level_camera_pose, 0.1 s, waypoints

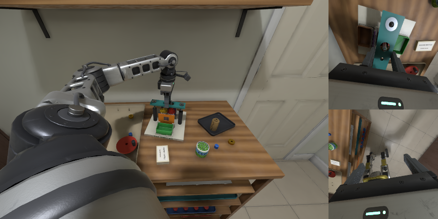R 365 130 -40, 0 100 0, 60 0 -80, 110. L 17 350 521, 0 100 0, -20 0 -98, 44. Base. Head 53 37. Camera 495, 0 60 80, 100 0 0
R591533240500600500560500420110 L504587380500600500480500402044 B500500500 E500500

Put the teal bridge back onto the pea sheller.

L504589380500600500480500402034 E495499
